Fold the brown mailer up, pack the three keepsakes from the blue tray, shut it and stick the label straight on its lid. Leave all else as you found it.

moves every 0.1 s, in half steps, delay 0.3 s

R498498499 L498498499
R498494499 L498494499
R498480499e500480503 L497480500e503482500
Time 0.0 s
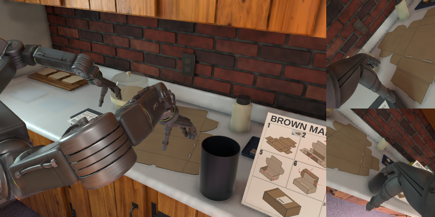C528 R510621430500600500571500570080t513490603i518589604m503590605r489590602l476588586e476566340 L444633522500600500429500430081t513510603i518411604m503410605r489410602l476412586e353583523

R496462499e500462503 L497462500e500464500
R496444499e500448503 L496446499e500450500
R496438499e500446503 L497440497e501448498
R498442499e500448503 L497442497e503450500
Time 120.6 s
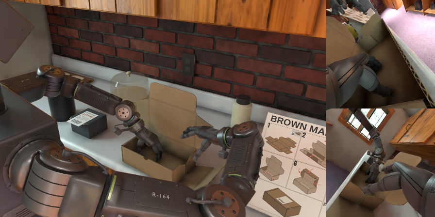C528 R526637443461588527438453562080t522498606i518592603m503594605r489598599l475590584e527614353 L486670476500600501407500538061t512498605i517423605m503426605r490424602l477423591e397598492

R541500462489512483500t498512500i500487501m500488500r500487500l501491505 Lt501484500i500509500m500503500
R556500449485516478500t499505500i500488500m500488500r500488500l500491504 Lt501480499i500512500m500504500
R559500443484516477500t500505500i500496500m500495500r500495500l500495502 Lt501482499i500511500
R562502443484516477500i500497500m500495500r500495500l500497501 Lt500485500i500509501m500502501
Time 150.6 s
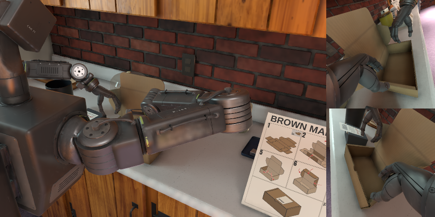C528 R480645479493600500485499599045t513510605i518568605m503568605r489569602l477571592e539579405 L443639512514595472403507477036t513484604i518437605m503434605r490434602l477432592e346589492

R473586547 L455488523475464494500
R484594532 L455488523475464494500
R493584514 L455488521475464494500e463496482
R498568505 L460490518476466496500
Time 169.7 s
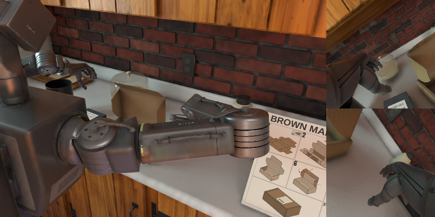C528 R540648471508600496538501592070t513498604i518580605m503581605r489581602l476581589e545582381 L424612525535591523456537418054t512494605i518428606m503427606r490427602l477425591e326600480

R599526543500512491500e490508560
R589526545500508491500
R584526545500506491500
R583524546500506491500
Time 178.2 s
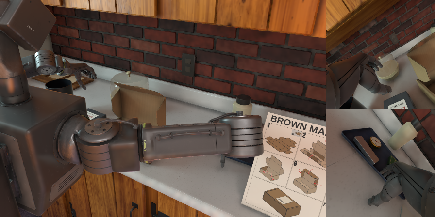C528 R560668469500599489547510588070t513498605i518581605m503581605r489581602l476581589e545589386 L424612524536591523456537418054t512494605i518428606m503427606r490427602l477425591e326599480

R498500496
R499490498
R502468504m500501500
R509450516
R522450529503498501500i500501500
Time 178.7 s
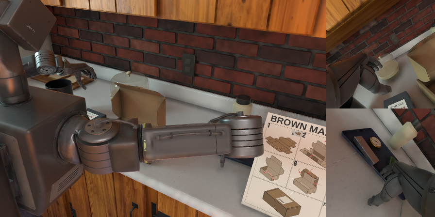C528 R559668469500599489547510588069t513498605i518580605m503580606r489581602l476581589e545589386 L424612524536591523456537418054t512494605i518428606m503427606r490427602l477425591e326599480

R535464543504494500500
R547480555509492500500
R557490562511490499500i500501500
R561494566511490499500
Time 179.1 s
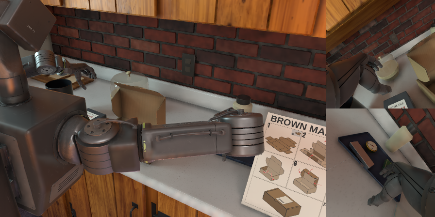C528 R562661473500599489546510588069t513498605i518579605m503580606r489581602l476581589e544587388 L424612524536591523456537418054t512494605i518428606m503427606r490427602l477425591e326599480

R561494566511490499500
R562494568513490499500
R553496557511492499500
R534498535508494498500
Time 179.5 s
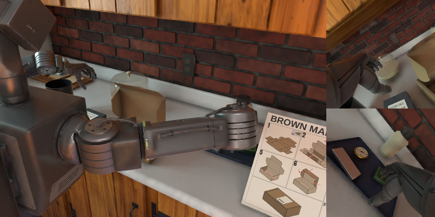C528 R572659484499600494540505591070t513498605i518581605m503580606r489581602l476581589e541591399 L424612524535591523456537418054t512494605i518428606m503427606r490427602l477425591e326599480

R512500512504498498500
hold
L498498496
hold
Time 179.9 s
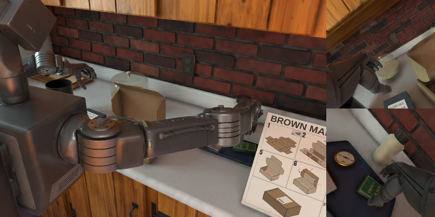C528 R581659494499600500536501593070t513498605i518581605m503580606r489581602l476581589e537597409 L424612525535591523456537418054t512494605i518428606m503427606r490427602l477425591e326599480

R499498498
hold
hold
R493518494i500499500r500498500l500499501
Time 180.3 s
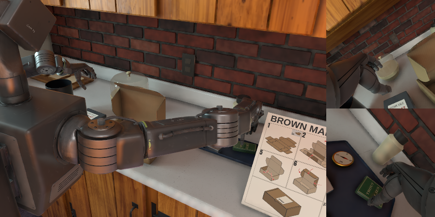C528 R581659494500600500536500593070t513498605i518581605m503580606r489581602l476581589e537597409 L424612524536591523456537418054t512494605i518428606m503427606r490427602l477425591e326599480

R488538492t500508501i500495501m500498500
R488544492t500502500i500498500
R491536495t500507501i500496501
R497528497t500514500i500492500m500496500
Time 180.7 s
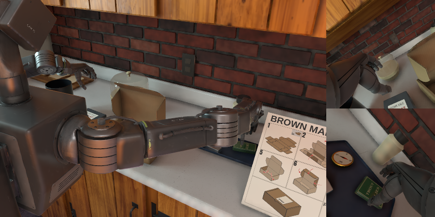C528 R581660494500600500536500593070t513498605i518580605m503580606r489581602l477581589e537597409 L424612524536591523456537418054t512494605i518428606m503427606r490427602l477425591e326599480

R497524497t500498500i500501500m500500499
R497516497t500494499m500501500
Rt500490499i500506500
Rt500496499i500502499
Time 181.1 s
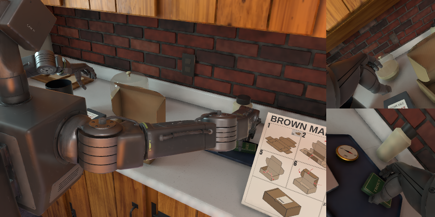C528 R580667493500600500536500593054t513508606i518573606m503577605r489579602l476580590e536601410 L424612524536591523456537418054t512494605i518428606m503427606r490427602l477425591e326599480

Rt500501500i500498500m500497500r500497500l500492502
Rt500504500i500496500m500495500r500495500l500490502
Rt500504500i500495500r500495500l500491501
Rt500504500i500496500m500495500r500495500l500494500
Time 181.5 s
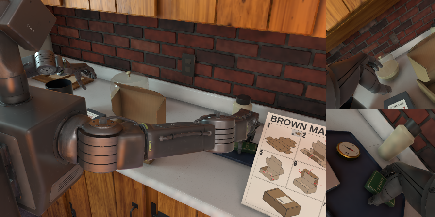C528 R580669493500600500536500593066t513500605i518579605m503579605r489579602l476580590e536602410 L424612524536591523456537418054t512494605i518428606m503427606r490427602l477425591e326599480

Rt500504500i500496500m500495500r500495500l500494500
Rt500504500i500495500m500495500r500495500l500494500
Rt500504500m500495500r500495500l500494500
Rt500499500i500496500m500498500r500495500l501494500
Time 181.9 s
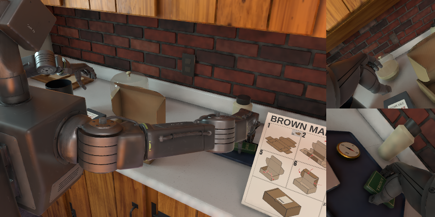C528 R580669493500600500536500593056t513504605i518573605m504573605r489573602l476568591e536602410 L424612524536591523456537418054t512494605i518428606m503427606r490427602l477425591e326599480

Rt500511500i500496500m500498500l501503500
Rt501524497i500491499m500496499r500498500l500506500
Rt501534493i500487498m500493498r500497500
Rt501531494i499486498m500492498l500501500
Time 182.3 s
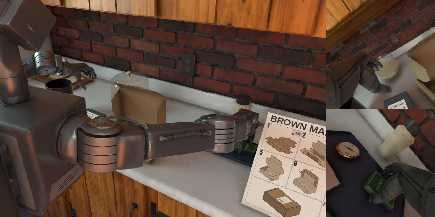C528 R580669493500600500536500593053t513504605i518570605m503569606r489568602l477562592e536602410 L424612524536591523456537418054t512494605i518428606m503427606r490427602l477425591e326599480

Rt500531493i499482497m500488497l500497500
Rm500488498r501495499
hold
hold
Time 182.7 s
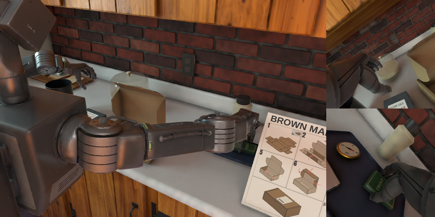C528 R580669493500600500536500593049t514508605i517571605m503570605r489569602l477568592e536602410 L424612524536591523456537418054t512494605i518428606m503427606r490427602l477425591e326599480

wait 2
R498494496
R498476496e504484500
R498456496e508468494
R497436499
R497422497
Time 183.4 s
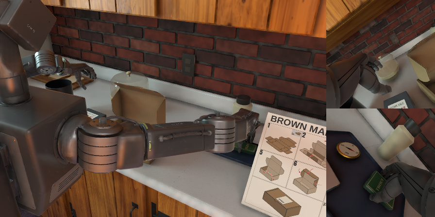C528 R580668493500600500536500593049t514508605i517570605m503569605r489568602l477565592e536601410 L424612524536591523456537418054t512494605i518428606m503427606r490427602l477425591e326599480

R497416497t499531493i501483498m501490498
R497420497
R498444496
hold
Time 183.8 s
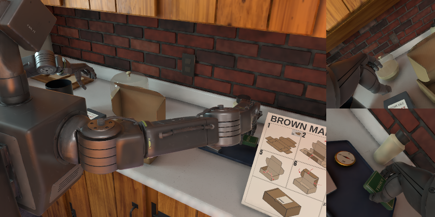C528 R580656493500600500536500593049t514508605i517570605m503569605r489568602l477565592e538593407 L424612524536591523456537418054t512494605i518428606m503427606r490427602l477425591e326599480

hold
hold
R448494482
R395490462500502500500
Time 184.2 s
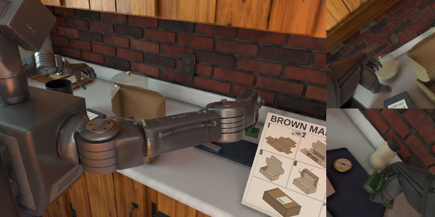C528 R580649493500600500536500593049t513507605i518569605m504569605r490568602l477565592e539590406 L424612524536591523456537418054t512494605i518428606m503427606r490427602l477425591e326599480

R358486449500504500500e524448414
R348486442e517460426
R347488445501504502500e510472440
R348488447
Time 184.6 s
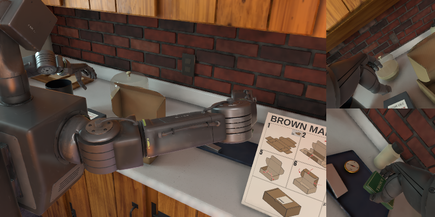C528 R566648489501600500537500593049t513507605i518569605m504569605r490568602l477565592e543585395 L424612524536591522456537418054t512494605i518428606m503427606r490427602l477425591e326599479

R348488447498504501500
R350488446
R350488446498504501500
R350488446e497490517
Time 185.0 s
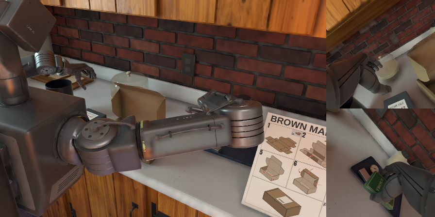C528 R543646480501600501539499592049t513507605i518569605m504569605r490568602l477565592e544581387 L424612524536591522456537418054t512494605i518428606m503427606r490427602l477425591e326600480

R349488448501504502500e492486539
R352488456
R355492481
R360496511e457472627
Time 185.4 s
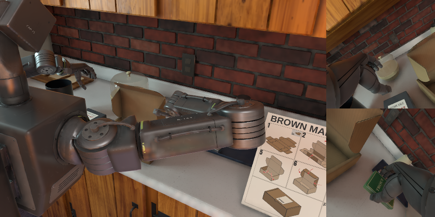C528 R513644470501600500542499591049t513507605i518569605m504569605r490568602l477565592e544580387 L424612524536591523456537418054t512494605i518428606m503427606r490427602l477425591e326599480

R364502540498498501500e428448654
R375504559e413446650
R400510570e419470621
R430516574e435498589
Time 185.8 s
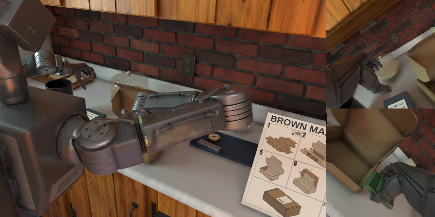C528 R488643470500600501542499591049t513507605i518569605m504569605r490568602l477565592e537575407 L424612524535591523456537418054t512494605i518428606m503427606r490427602l477425591e326599480

R478526576501500502500
R514538573501502502500
R529556557
R524570537
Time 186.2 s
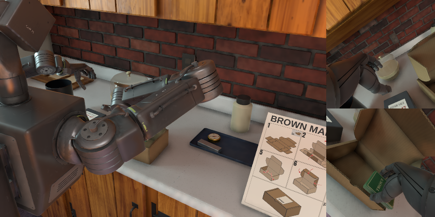C528 R474646484501600499542500591049t513507605i518569605m504569605r490568602l477565592e524572426 L423612525536591523457537418054t512494605i518428606m503427606r490427602l477425591e326600480

R516580521
R512578512
R509562505
R506544499t501532493i499483498r500496500l501499500
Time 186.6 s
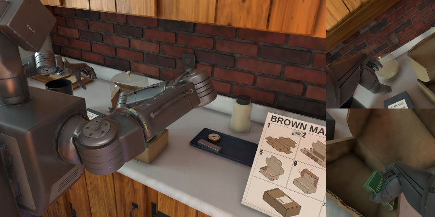C528 R478658493500600499543501590049t513507605i518569605m504569605r490568602l477565592e522581430 L424612525536591523456537418054t512494605i518428606m503427606r490427602l477425591e326600480

R503530497
R503524497t501524496i499487499m500492499r500497500
R501516497t500508500i500496500m500497500r500499500l499500500
Rt500499500i501500500m500501500r500501500l499501500
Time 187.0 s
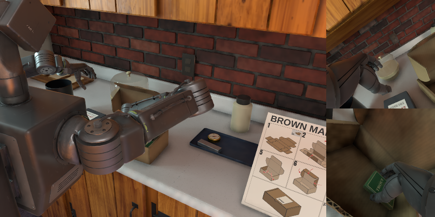C528 R479667493500600500543500590049t513507605i518569605m504569605r489569602l477565592e522587431 L424612524536591523456537418054t512494605i518428606m503427606r490427602l477425591e326600480

Rt500499500i501501500l499502500
Rt500499500i500502500m500502500r500502500l500503500
Rt500499500i500502500m500503500r500503500l500504500
Rt500495500i500505500m500505500r500506500l500507500
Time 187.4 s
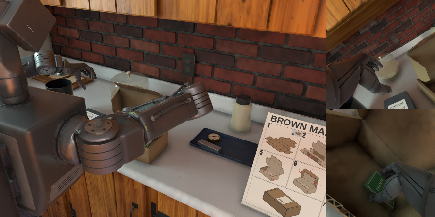C528 R479669494500600500543500590054t513505605i518571606m504571606r489570602l476567592e522589431 L424612525536591523456537418054t512494605i518428606m503427606r490427602l477425591e326600480

Rt500494500i500508500m500507500r500508500l500512498
Rt500496500i499505500
hold
hold
hold
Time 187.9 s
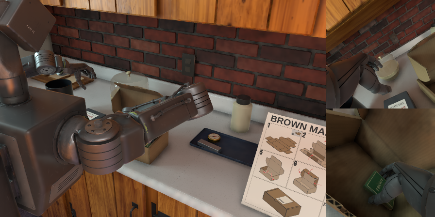C528 R479669493500600500543500590066t513499605i518578606m503577606r489578602l476578590e522589431 L424612525536591523456537418054t512494605i518428606m503427606r490427602l477425591e326600480

hold
Rt500501500
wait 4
R504500498
hold
hold
hold
R500474496
R500448496
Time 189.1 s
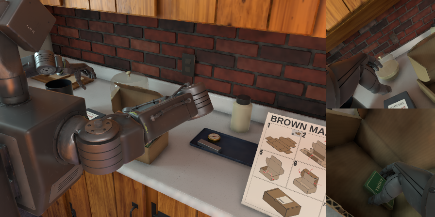C528 R479669494500600500543500590065t513500605i517578606m503578606r489579602l477580590e522589431 L424612524536591523456537418054t512494605i518428606m503427606r490427602l477425591e326600480

R498420490e509450487
R492408482e509440485
R481406463e511438480
R475414441500498500500t499502500i500498500m500498500r500498500l500491502e512440474
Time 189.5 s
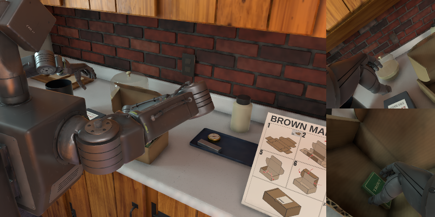C528 R479664493500600500543500590065t513500605i517578606m504578606r489579602l477580590e523585429 L424612525536591522456537418054t512494605i518428606m503427606r490427602l477425591e326600480

R486434421t499508500i500493500m500492500r500492500l500490502e512436468
R513454408t500506500i500498500m500496500r500495500l500494502e529444447
R559472407t500508500i500497500r500495500l500500501e551468415
R600484412t500501500m500498500l500498500
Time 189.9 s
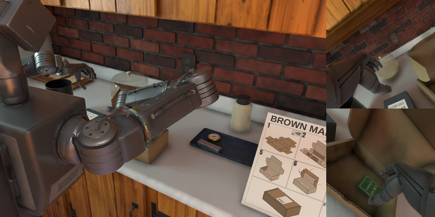C528 R476648486500600501542499591063t513501605i517577606m504577606r489578602l477575591e525573425 L424612525536591522456537418054t512494605i518428606m503427606r490427602l477425591e326599480

R624494430498504501500t500504500i500496500m500495500r500495500
R631500451498508501500t500503500i500496500
R628508487498514501500i500496500m500496500
R625512522499518498500i501500500m500499500
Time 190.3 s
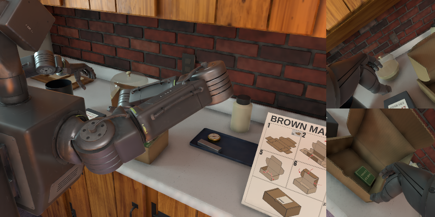C528 R484643473500600501542499591052t513508605i517573606m504573606r489572602l477572592e533569412 L423612525536591522456537418054t512494605i518428606m503427606r490427602l477425591e326599480

R621516543499520498500t501513498i500494499m500496499
R621518552499522498500t500501500i500498500m500499500e506530495
R622518554499524498500t500507499i500496499m500497499e504532505
R619518553502522499500t499494500i500501500m500501500
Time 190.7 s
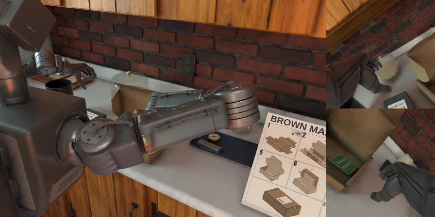C528 R510644470499600500549500587045t513511605i518570606m504568606r489568602l477569592e542574392 L424612524536591523456537418054t512494605i518428606m503427606r490427602l477425591e326599480

R610524557502520499500
R599532562502516499500
R581546571501510497500
R563554575
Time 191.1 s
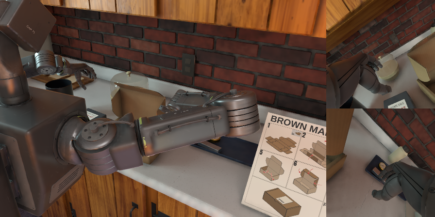C528 R531648480499600499561501580038t513515604i518566605m504566605r489568602l477569592e542579394 L424612524536591523456537418054t512494605i518428606m503427606r490427602l477425591e326600480

R536542554e479522560
R514522526
hold
hold
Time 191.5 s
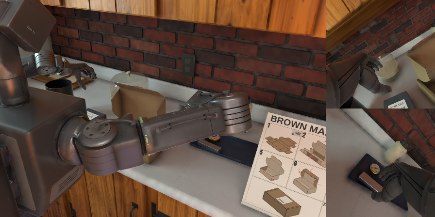C528 R546656492499600499565501576043t512512604i518567605m504567605r489568602l477569592e539584405 L424612524535591523456537418054t512494605i518428606m503427606r490427602l477425591e326600480

R497498499502500499500
hold
hold
hold
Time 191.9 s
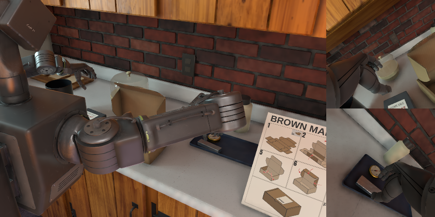C528 R547658494500600500565500576043t512512604i518567605m504567605r489568602l477569592e539584406 L424612524536591523456538418054t512494605i518428606m503427606r490427602l477425591e325599479

hold
R498498496
hold
hold
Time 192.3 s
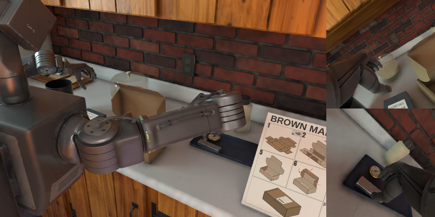C528 R547658495500600500565500576043t512512604i518567605m504567605r489568602l477569592e539584406 L424612524536591523456537418054t512494605i518428606m503427606r490427602l477425591e326599480

hold
R499520498t501503500i500499500m500499500r500498500l500498500
R500538500t501510500i500495500m500498500
R500544500t501503500i500499500m500499500
R500536500t500499500m500499500
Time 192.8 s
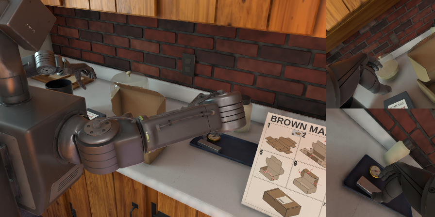C528 R547659494500600500565500576042t512512604i518567605m504567605r489568602l477569592e539585407 L424612524536591523456537418054t512494605i518428606m503427606r490427602l477425591e326599480

R499528498i500501500
R498522496
R498514496
R499506498
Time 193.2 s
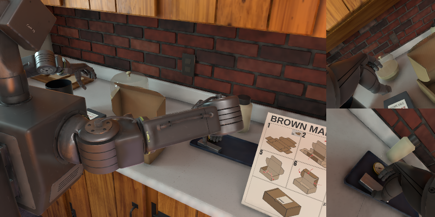C528 R547666495500600500565500576038t513515604i518566605m504566605r489566602l477567592e538589408 L424612524536591523456537418054t512494605i518428606m503427606r490427602l477425591e326599480

hold
Rt500502500i500497500m500497500r500497500l500497500
Rt500504500i500495500m500495500r500495500l500495500
Rr500495500l500495500
Rt500504500i500496500m500495500r500495500l500495500
